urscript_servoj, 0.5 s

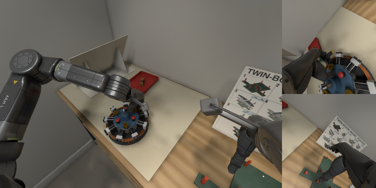R joints 114 50 -67 103 -103 98 -131, 528 -232 1073, 0 0 -100, 100 0 0, 96, tips 15 -12 123, 21 106 124, 4 106 125, -13 107 122, -28 104 102. L joints 132 32 -114 106 81 -80 74, 530 151 938, -12 20 -97, -99 -10 10, 28, tips 15 -26 124, 23 -68 125, 7 -68 125, -10 -41 65, -22 -40 58. Torso joints 179. Base. Camera 282 -162 1398, 51 53 -68, 67 -74 -8
servoj([1.9832, 0.8643, -1.1642, 1.7920, -1.8030, 1.7156, -2.2833]) # right
rq_move(0) # right
set_thumb([0.015, -0.012, 0.123]) # right
set_index([0.021, 0.106, 0.124]) # right
set_middle([0.004, 0.106, 0.125]) # right
set_ring([-0.013, 0.107, 0.122]) # right
set_little([-0.028, 0.104, 0.102]) # right
servoj([2.2987, 0.5575, -1.9843, 1.8454, 1.4126, -1.3905, 1.2860]) # left
rq_move(181) # left
set_thumb([0.015, -0.026, 0.124]) # left
set_index([0.023, -0.068, 0.125]) # left
set_middle([0.007, -0.068, 0.125]) # left
set_ring([-0.010, -0.041, 0.065]) # left
set_little([-0.022, -0.040, 0.058]) # left
set_torso([0.179])
set_base([0.000, 0.000, 0.0000])

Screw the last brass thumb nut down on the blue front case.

servoj([1.9853, 0.8641, -1.1630, 1.7924, -1.8019, 1.7172, -2.2828]) # right
servoj([2.2399, 0.2523, -2.0503, 1.4268, 1.7247, -1.8733, 2.1065]) # left
rq_move(183) # left
set_thumb([0.015, -0.025, 0.124]) # left
set_index([0.023, -0.067, 0.125]) # left
set_middle([0.007, -0.067, 0.125]) # left
set_ring([-0.010, -0.041, 0.066]) # left
set_little([-0.021, -0.039, 0.060]) # left
set_base([0.000, 0.000, 0.0002])
